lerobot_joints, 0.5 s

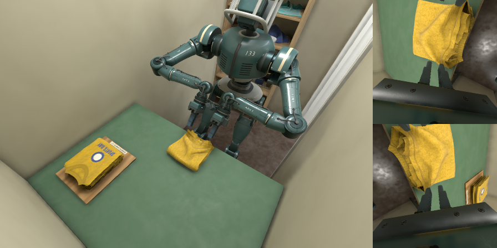R joints 72 28 -95 125 32 -92 7, 427 -58 881, 61 1 -79, 79 0 61, 18. L joints 66 33 -89 126 30 -92 1, 425 73 879, 60 -3 -80, -80 0 -60, 18. Torso joints 376. Base. Camera 1018 320 1633, -56 -38 -73, -59 81 3
{"right_j1.pos": 72.3, "right_j2.pos": 28.4, "right_j3.pos": -95.2, "right_j4.pos": 124.6, "right_j5.pos": 31.7, "right_j6.pos": -92.2, "right_j7.pos": 7.4, "right_grip.pos": 16, "left_j1.pos": 66.5, "left_j2.pos": 32.6, "left_j3.pos": -89.5, "left_j4.pos": 126.4, "left_j5.pos": 30.0, "left_j6.pos": -92.1, "left_j7.pos": 1.4, "left_grip.pos": 16, "t1.pos": 376.3, "forward.pos": 0.0, "left.pos": 0.0, "turn_left.pos": 0.0}

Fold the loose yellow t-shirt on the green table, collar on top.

{"right_j1.pos": 74.1, "right_j2.pos": 27.8, "right_j3.pos": -89.1, "right_j4.pos": 110.2, "right_j5.pos": 49.7, "right_j6.pos": -84.9, "right_j7.pos": -5.8, "right_grip.pos": 16, "left_j1.pos": 70.0, "left_j2.pos": 30.5, "left_j3.pos": -84.8, "left_j4.pos": 111.7, "left_j5.pos": 48.3, "left_j6.pos": -85.9, "left_j7.pos": -10.1, "left_grip.pos": 16, "t1.pos": 376.4, "forward.pos": 0.0, "left.pos": 0.0, "turn_left.pos": 0.0}
